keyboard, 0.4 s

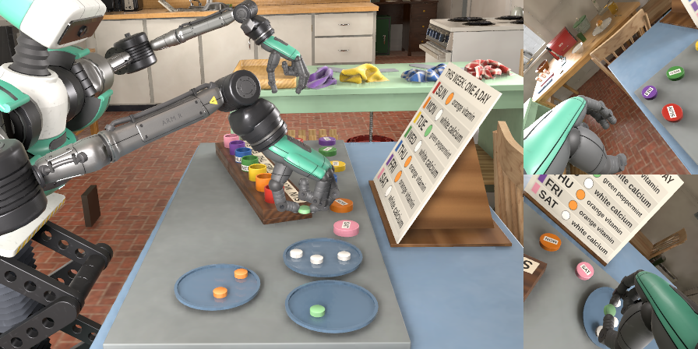R 54 359 823, -4 100 0, 100 4 5, 6, tips 18 32 106, 18 61 108, 7 44 64, -10 41 58, -21 41 52. L 55 300 1522, -1 100 0, -99 -1 12, 47, tips 15 -16 125, 24 -78 125, 6 -78 126, -10 -40 66, -22 -39 60. Base. Camera 434, -1 33 94, 100 3 0

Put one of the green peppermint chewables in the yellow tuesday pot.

R> a26 w93 j1 x6 L> x1
